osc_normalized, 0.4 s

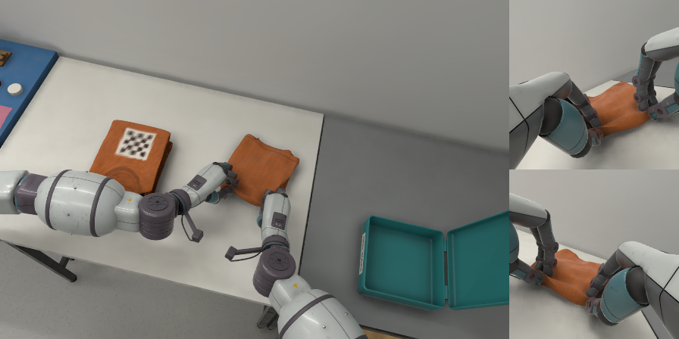R 731 -398 22, 49 16 -86, 87 -20 46, 0, tips 23 51 151, 30 70 154, 6 72 153. L 766 -290 24, 34 -41 -85, -84 28 -47, 0, tips 23 -51 150, 29 -71 154, 6 -72 153. Base. Camera 311 -360 986, 48 1 -88, 15 -99 7

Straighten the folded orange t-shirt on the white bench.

[0.008, -0.005, 0.030, 0.000, 0.000, 0.000, 1.00, 0.003, 0.037, -0.016, -0.001, -0.032, -0.013, -0.005, -0.023, -0.006, 0.006, -0.003, 0.031, 0.000, 0.000, 0.000, 1.00, 0.001, -0.019, -0.011, 0.002, 0.013, -0.005, -0.001, 0.011, -0.005, 0.000, 0.000, 0.000]
